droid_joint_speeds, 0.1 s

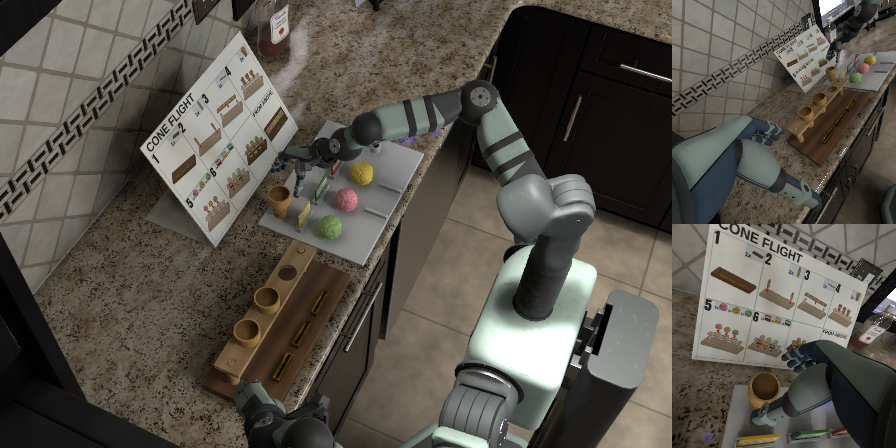R joints 124 36 54 91 48 9 3, 642 -203 136, 22 38 -90, 87 -50 1, 74, tips 12 -4 105, 18 82 106, 3 83 105, -11 83 102. L joints 167 81 57 107 84 -36 -64, 382 331 258, -14 -39 -91, -94 33 0, 81, tips 13 10 103, 18 -89 104, 3 -90 105, -11 -90 102. Torso joints 738. Base. Camera 64 819 1506, 25 -56 -79, -90 -43 2

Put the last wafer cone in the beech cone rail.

[-0.09, 0.04, -0.07, -0.15, -0.12, -0.06, -0.12, 0.09, 0.000, 0.000, 0.000, 0.000, 0.000, 0.000, 0.000, 0.000, 0.000, 0.000, 0.000, 0.000, 0.00, 0.00, 0.00, 0.00, 0.01, 0.00, 0.00, 0.00, 0.000, 0.000, 0.000, 0.000, 0.000, 0.000, 0.000, 0.000, 0.000, 0.000, 0.000, 0.000, 0.000, 0.000, 0.000, 0.00]
